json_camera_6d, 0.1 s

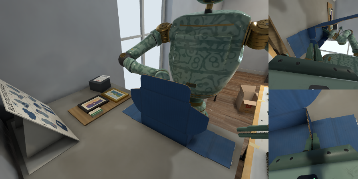R 78 130 700, -33 94 1, -77 -28 57, 2. L 337 133 409, -60 27 76, -15 -96 23, 5. Base. Camera 474, -5 -88 -48
{"right": {"position": [0.078, 0.130, 0.700], "rotation": [-0.546, -0.181, -0.818, -0.769, -0.281, 0.575], "gripper": 0.002}, "left": {"position": [0.337, 0.133, 0.409], "rotation": [-0.790, -0.027, -0.613, -0.146, -0.962, 0.230], "gripper": 0.005}, "base": [0.000, 0.000, 0.000]}

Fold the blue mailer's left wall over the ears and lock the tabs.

{"right": {"position": [0.077, 0.134, 0.701], "rotation": [-0.534, -0.191, -0.824, -0.767, -0.300, 0.567], "gripper": 0.000}, "left": {"position": [0.357, 0.147, 0.417], "rotation": [-0.761, 0.118, -0.638, -0.262, -0.956, 0.135], "gripper": 0.000}, "base": [0.000, 0.000, 0.000]}
